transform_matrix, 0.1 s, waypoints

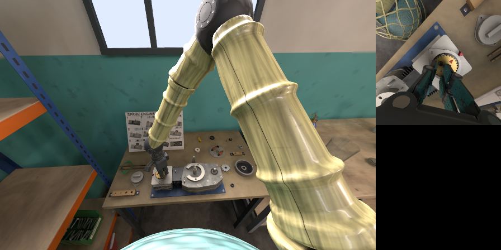R 547 106 928, 3 -5 -100, 85 52 0, 16. Camera 136 -6 1575, 79 -6 -61, -7 -100 0
matrix: -0.518 0.855 0.031 0.547 0.853 0.519 -0.050 0.106 -0.059 0.001 -0.998 0.928; gripper: 0.016

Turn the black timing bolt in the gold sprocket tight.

matrix: -0.541 0.840 0.037 0.547 0.839 0.542 -0.050 0.106 -0.062 0.004 -0.998 0.928
